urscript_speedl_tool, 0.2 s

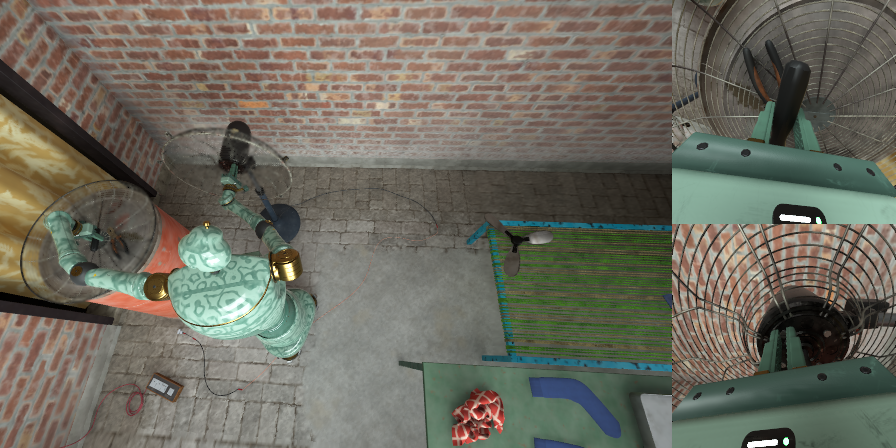R -599 1302 921, 4 -3 100, 25 97 2, 9. L -1202 1276 506, 0 100 0, -99 0 -16, 26. Base. Camera 2359, -4 91 40, 100 4 0

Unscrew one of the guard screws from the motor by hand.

speedl(in_tool([0.001, -0.001, -0.002, -0.01, 0.02, -2.08]), a=5) # right
rq_move(255) # right
speedl(in_tool([0.000, 0.000, 0.000, 0.00, 0.00, 0.00]), a=5) # left
rq_move(254) # left
set_base([0.000, 0.000, 0.00])
